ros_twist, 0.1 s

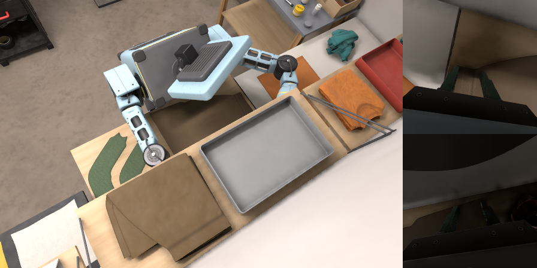R 796 -149 777, 37 0 -93, 1 -100 0, 50. L 680 265 778, 38 -1 -93, 1 -100 1, 49. Base. Camera 725 -367 1988, -25 27 -93, 52 84 10

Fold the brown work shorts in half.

right_twist: {linear: {x: 0.000, y: 0.000, z: 0.000}, angular: {x: 0.00, y: 0.00, z: 0.00}}
right_gripper: {position: 0.050}
left_twist: {linear: {x: 0.000, y: 0.000, z: 0.000}, angular: {x: 0.00, y: 0.00, z: 0.00}}
left_gripper: {position: 0.049}
cmd_vel: {linear: {x: 0.000, y: 0.000}, angular: {z: 0.00}}
